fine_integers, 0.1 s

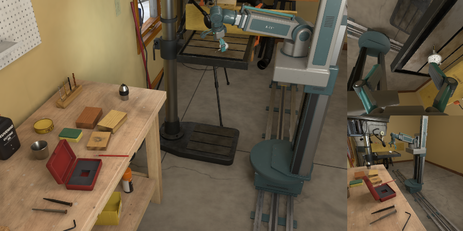R 476 61 124, -7 -37 -93, 57 -78 27, 96. Base. Camera 174 1948 954, 25 -78 -58, -96 -29 -2
47603,6116,12408,26690,8173,-2519,9599,0,0,0

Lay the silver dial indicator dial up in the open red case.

48595,-413,11208,25502,8486,-3969,9600,0,0,0
